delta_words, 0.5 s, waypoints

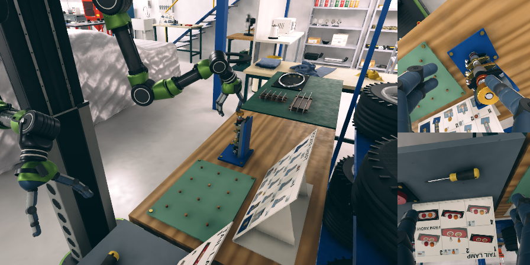R -356 501 465, 50 82 -29, 50 0 86, 126, tips 0 -75 146, 12 74 147, -12 74 147. L 146 460 1015, 0 100 0, 93 0 37, 66, tips 0 39 145, 12 -44 146, -12 -44 146. Base. Camera 1581, 0 49 87, 100 -1 0

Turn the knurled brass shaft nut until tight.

R right 1 down 1 near 1t500500500i500500500m500500500 L right 14 down 1 near 39 tipaway 0 open 11t500511499i500500500m500501500 B500500499
